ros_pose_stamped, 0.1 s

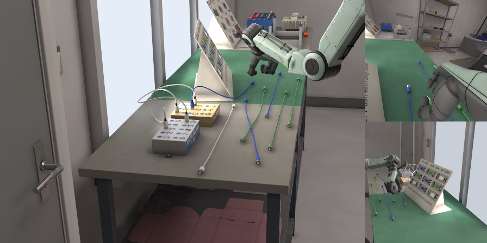R 483 -527 65, 30 -28 -91, -69 -72 0, 14, tips 22 33 128, 23 80 130, 8 53 89, -14 49 79. Base. Camera 274 1637 673, 23 -91 -35, -97 -23 -4
pose: {position: {x: 0.4827, y: -0.5270, z: 0.0654}, orientation: {x: 0.907, y: -0.366, z: 0.193, w: 0.076}}
gripper: {position: 0.0141}
thumb: {thumb_x: 0.0221, thumb_y: 0.0333, thumb_z: 0.1283}
index: {index_x: 0.0233, index_y: 0.0802, index_z: 0.1302}
middle: {middle_x: 0.0082, middle_y: 0.0528, middle_z: 0.0891}
ring: {ring_x: -0.0135, ring_y: 0.0488, ring_z: 0.0794}
base: {forward: 0.0000, left: 0.0000, turn_left: 0.000}

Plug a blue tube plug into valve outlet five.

pose: {position: {x: 0.4864, y: -0.5460, z: 0.0578}, orientation: {x: 0.869, y: -0.431, z: 0.217, w: 0.111}}
gripper: {position: 0.0142}
thumb: {thumb_x: 0.0221, thumb_y: 0.0331, thumb_z: 0.1283}
middle: {middle_x: 0.0081, middle_y: 0.0528, middle_z: 0.0891}
ring: {ring_x: -0.0135, ring_y: 0.0490, ring_z: 0.0789}
